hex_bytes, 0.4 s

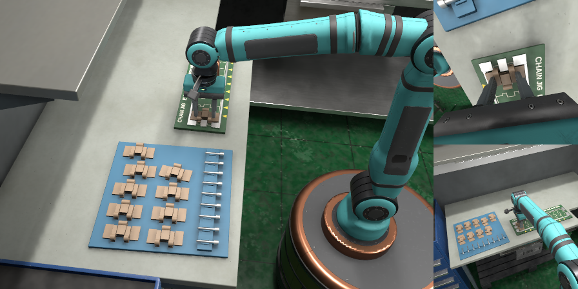R 7 860 925, 4 100 0, -99 4 10, 40. Camera 896, 4 73 68, 100 -5 0

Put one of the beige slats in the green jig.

80B7F98317A9801800B9E
